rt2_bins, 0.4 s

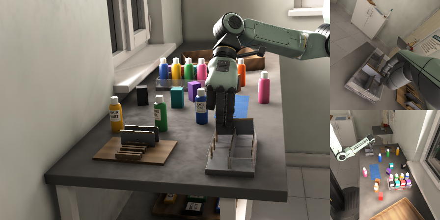R 435 283 81, 8 6 -99, 8 99 7, 0, tips 19 45 148, 31 63 150, 8 64 150, -13 51 68. Base. Camera 393 1310 482, 18 -92 -34, -98 -17 -6

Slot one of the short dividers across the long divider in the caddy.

0 127 129 121 128 123 128 255 128 128 128 128 128 128 128 128 128 128 128 128 128 128 128
